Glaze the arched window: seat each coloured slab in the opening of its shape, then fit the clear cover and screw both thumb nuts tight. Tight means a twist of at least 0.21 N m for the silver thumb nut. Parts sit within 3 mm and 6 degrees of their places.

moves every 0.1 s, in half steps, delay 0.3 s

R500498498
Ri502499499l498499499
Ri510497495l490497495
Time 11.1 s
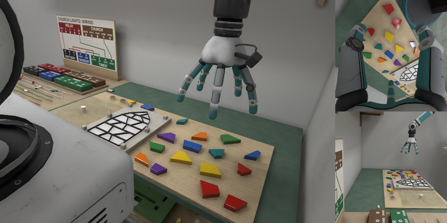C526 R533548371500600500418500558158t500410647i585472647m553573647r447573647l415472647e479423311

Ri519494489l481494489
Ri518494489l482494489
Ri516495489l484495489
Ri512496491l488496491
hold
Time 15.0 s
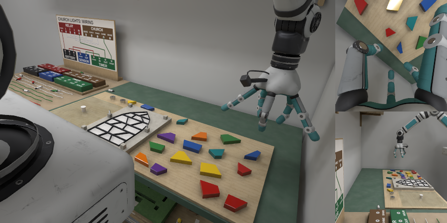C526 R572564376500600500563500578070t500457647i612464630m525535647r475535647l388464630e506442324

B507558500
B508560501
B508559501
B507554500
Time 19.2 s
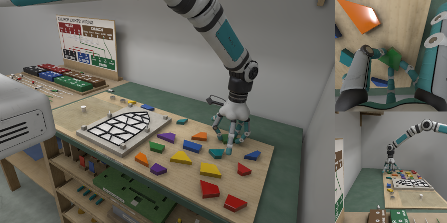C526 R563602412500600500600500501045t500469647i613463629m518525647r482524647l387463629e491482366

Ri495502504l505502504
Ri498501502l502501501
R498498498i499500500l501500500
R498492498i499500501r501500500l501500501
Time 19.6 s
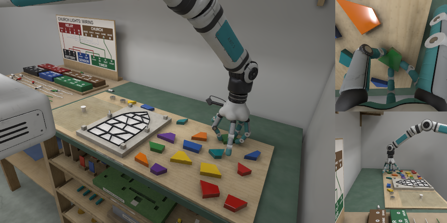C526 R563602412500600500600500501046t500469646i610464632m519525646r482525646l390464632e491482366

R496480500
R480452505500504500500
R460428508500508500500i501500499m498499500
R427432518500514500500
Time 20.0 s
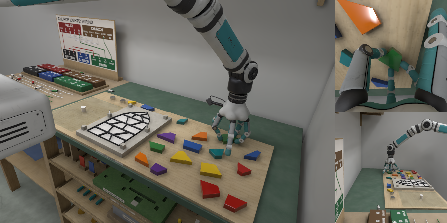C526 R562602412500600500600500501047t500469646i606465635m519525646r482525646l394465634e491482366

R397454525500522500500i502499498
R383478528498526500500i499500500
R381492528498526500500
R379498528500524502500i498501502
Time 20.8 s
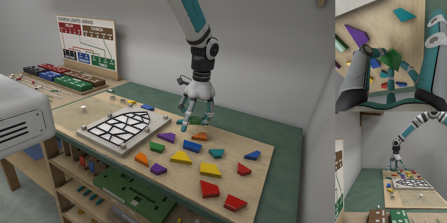C526 R532588419501600499598499478047t500469646i605466635m519526647r482525646l395466636e473455370

R381498528500526500500i501500499m498498499
R381498528502526502500i500501500
R381498526502526502500i499501501
R381498526500526502500
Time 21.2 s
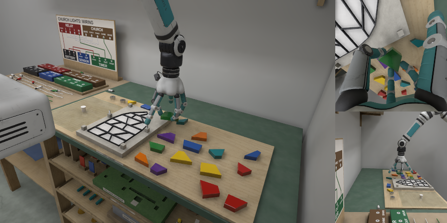C526 R503588427501600499591499458047t500469646i605466636m519526647r482525646l395466636e461448374

R383500528500524502500t500500499
R395506525500522502500
R415514518500518500500
R448520509500512500500t500501500m498499499
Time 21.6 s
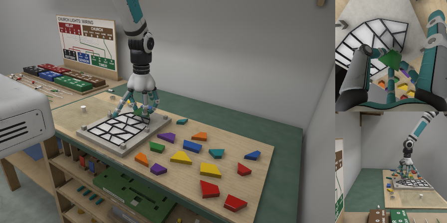C526 R477588433501600499581499441047t500469646i605466636m519526647r482525647l395466636e448444378

R478520503r501500499
R494512500502502502500
hold
hold
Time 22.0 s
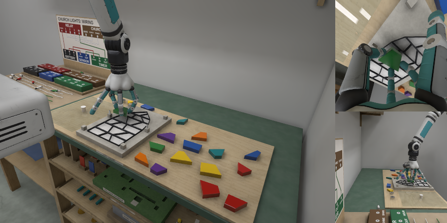C526 R458591437501600499572498431047t500468646i605466636m519525647r482525647l395466636e439445382

hold
hold
hold
hold
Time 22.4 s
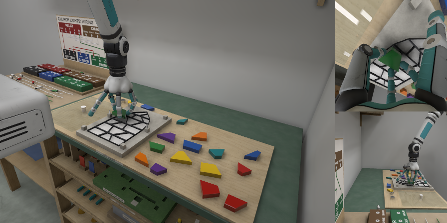C526 R457593438500600500571500430047t500468646i605466636m519525646r482525646l395466636e439446383

R502498496
hold
hold
R502498498
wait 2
R502502496500504500500
R504506494500508500500
R504510496502508500500
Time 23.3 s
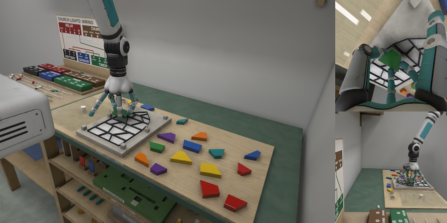C526 R458593438500600500571500430047t500468646i605466636m519525646r482525646l395466636e440446383

R502512496502506500500
R500512496
R500508498
R500504498
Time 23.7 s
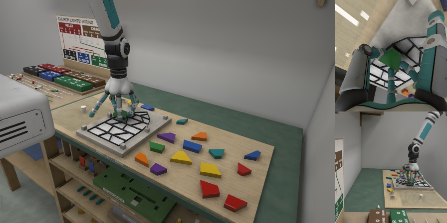C526 R458594437500600500568500427047t500468646i605466636m519525646r482525646l395466636e440447384

R502502498
hold
hold
R500500496r501500500
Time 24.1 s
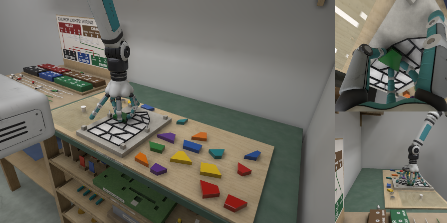C526 R458597437500600500567500426047t500468646i605466636m519525646r482525646l395466636e441448385

R500502496m499500500
R500500498t500499500m500501500r499500500
R500498498m501501500r499501500
R500496498t500499500m501501500r499502500
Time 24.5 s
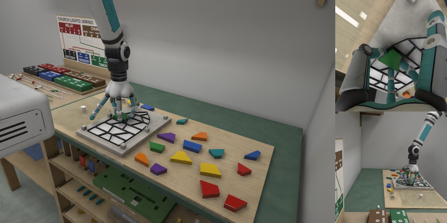C526 R458597437500600500567500426047t500468646i605466636m518525646r482525646l395466636e441448385

R500492496t500498500m501501500r499502500
R500488496t500497500i501500499m502503500r498503500l499500499
R502484498t500497500i504498496r498502501l496499496
R502484498i506498495r498502501l494498495
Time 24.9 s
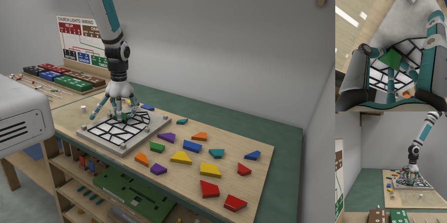C526 R458597437500600500567500426049t500467646i605466636m519526646r481526646l395466636e441448385

R500488498i506498495l494498495
R500492498i504498496
Ri502499498r500501500l498499498
hold
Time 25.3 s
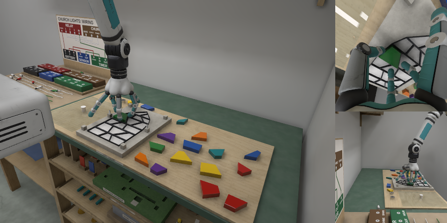C526 R459594437500600500567500426055t500464646i608465633m521529646r479528646l392465633e440446384

Ri501500499
Rt500498500m501502500r499502500
R500492498
R502484494
R513476481500506500500t500499500m501501500
R530470462500514500500
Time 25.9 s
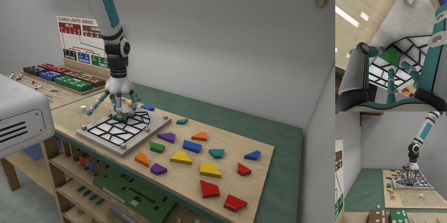C526 R458594437500600500567500426057t500464646i612464630m521529646r479529646l388463629e440446383

R553478437500526500500
R570490414500534500500
R579498404500538500500
R583498402498540500500
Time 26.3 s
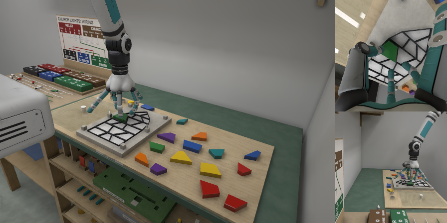C526 R461589434500600500564500423061t500462646i612464629m523531647r478531647l388463629e441442379

R583498402498540500500
R581498402500540500500
R581500402500540498500
R581500402498540498500
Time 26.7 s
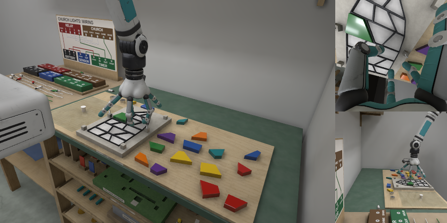C526 R478588415500600500540500408061t500462646i612464629m523531647r478531647l388463629e450438370

R583498402498540498500
R583498402498540500500
R581498402500540500500
R581498402500540498500
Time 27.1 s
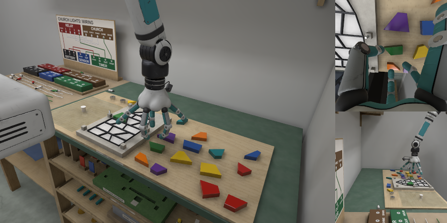C526 R495588394500600500511500401061t500462646i612464629m523531647r478531647l388463629e460437359

R583498402498540498500
R581502404498538500500
R575514410498536500500
R568526420498532498500
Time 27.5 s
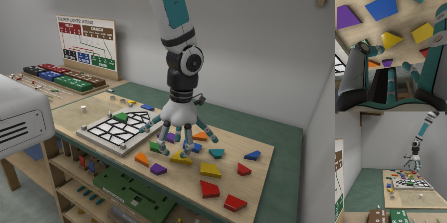C526 R511588376499600501485500401061t500462646i612464629m523531647r478531647l388463629e469437348

R543538446498522498500
R521540473498510498500
R506528492500504498500
R502510500
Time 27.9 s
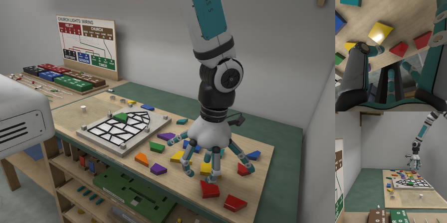C526 R528590356499600500457500409061t500462646i612464629m523531647r478531647l388463629e479442338

hold
hold
hold
hold
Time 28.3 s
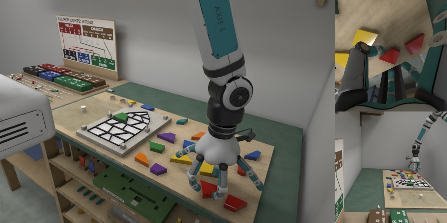C526 R533597351499600500450500413061t500462646i612464629m523531647r478531647l388463629e484447337

hold
R496500500
hold
R496498500
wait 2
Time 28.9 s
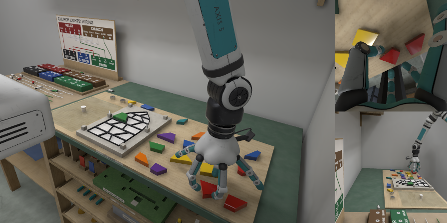C526 R533598351500600500450500413061t500462646i612464629m523531647r478531647l388463629e483447337

R498506498498500500500t500501500m499499500r501499500
R496512498t500504500m497496500r503496500
R496518498t500508500m495493500r505493500
R496518498t500510500m494491500r506491500
R498514498t500511500m493491500r507491500
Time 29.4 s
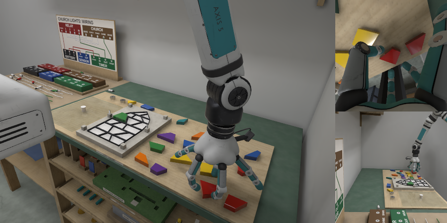C526 R533598351500600500450500413061t500462646i612464629m523531647r478531647l388463629e484447338

R498508500t500511500m493490500r507490500
Rt500502499i499500501m498498499r501498499l501500501
Ri497501503m499499498r501499498l503501503
Rl504502504
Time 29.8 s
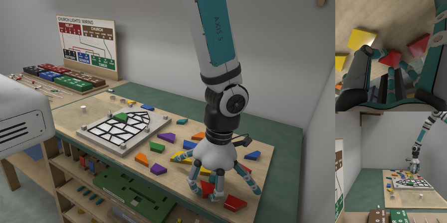C526 R532602351499600499450499413040t500473646i612464629m517523647r484523647l388463629e486449338

Ri495501504r501500499
Ri495501504
R498498498
R498496498
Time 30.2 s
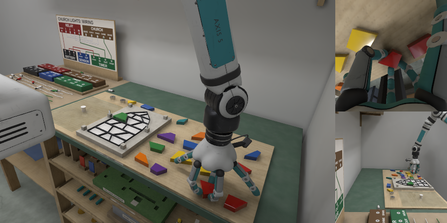C526 R532602351500600499450499413037t500473646i610464631m516522646r484521646l390464632e486450338

R498490498
R496476502
R485448519500492500500
R470426540500484500500
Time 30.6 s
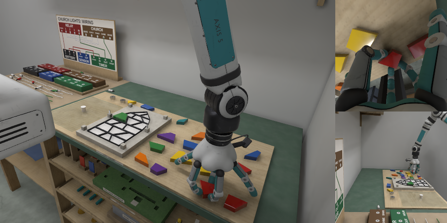C526 R532602351500600499450499413037t500474646i606465635m516522646r484521646l391465633e486450338

R449436569500474500500i499501501
R433462592500464500500
R425484604500460500500
R423494606500458500500
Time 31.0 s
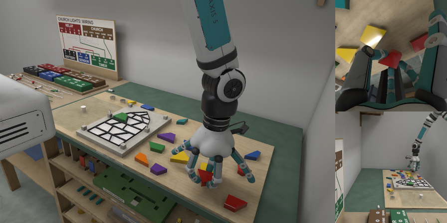C526 R529593355500600499456499410037t500473646i605465635m516522646r484521646l391465633e479443339

R421498606502458502500
R421500604502458502500
R423500604502458502500
R425500604502460500500r502500500
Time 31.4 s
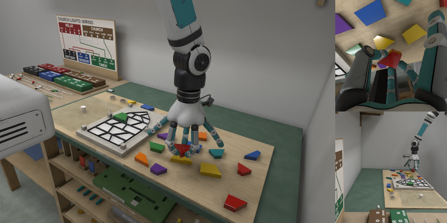C526 R516588373500600499479499402037t500473646i605466636m516522646r484521646l391465633e469438350

R425498606502460500500
R423500604502458502500
R427506598500460502500
R436512587500466502500
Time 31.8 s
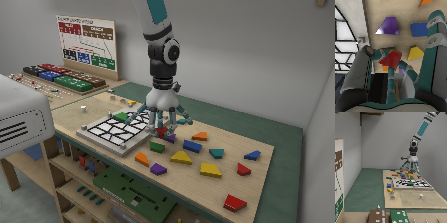C526 R497588399501600499514499401037t500473646i605466636m516522646r484521646l391465633e460438362

R459518558502478502500r501499499
R481522527502490502500
R496516506502496500500
hold
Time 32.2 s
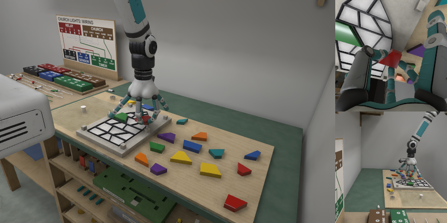C526 R482589420501600498542498409037t500474646i605466636m516522646r485522647l391465633e452442373

R500500498
hold
hold
hold
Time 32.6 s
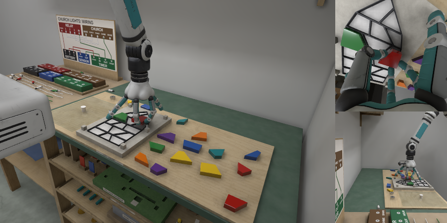C526 R479593424501600499546499411037t500473646i605466636m516522646r485521646l391465633e451444377

hold
hold
R502498494
hold
R502498496
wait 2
